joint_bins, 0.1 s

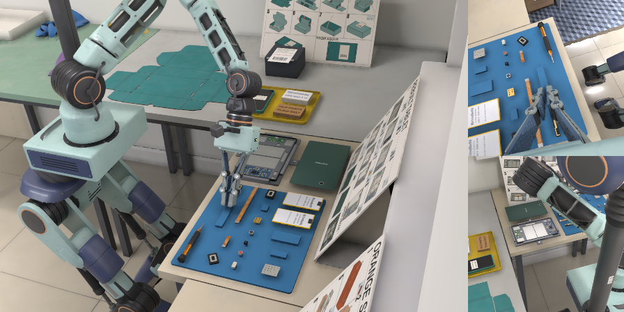R joints -61 53 -62 118 25 40 80, 443 -47 816, -1 -50 -87, -100 3 0, 5. Torso joints 283. Base. Camera 889 -959 1642, -35 75 -57, 93 37 -8

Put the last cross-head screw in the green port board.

126 131 127 127 128 130 131 14 128 128 128 128
